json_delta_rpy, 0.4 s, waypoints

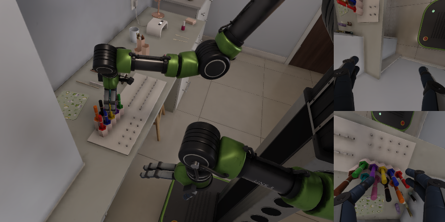R 559 -43 153, -5 17 -98, -33 93 17, 67, tips 0 -41 145, 12 43 147, -12 43 147. L 244 221 207, 47 0 -88, -88 0 -47, 126, tips 0 75 145, 12 -74 147, -12 -74 147. Base. Camera 230 464 785, 13 -65 -75, -94 -31 11

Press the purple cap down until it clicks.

{"right": {"position": {"x": -5.2, "y": 1.0, "z": -16.9}, "rotation": {"roll": 0.9, "pitch": 0.8, "yaw": 0.1}, "grip": 0.57, "thumb": {"thumb_x": 0.0, "thumb_y": -5.3, "thumb_z": 1.7}, "index": {"index_x": 0.0, "index_y": 0.4, "index_z": 0.0}, "middle": {"middle_x": 0.0, "middle_y": 0.4, "middle_z": 0.0}}, "left": {"position": {"x": -0.1, "y": 0.3, "z": -0.4}, "rotation": {"roll": 0.0, "pitch": 0.1, "yaw": 0.0}}}
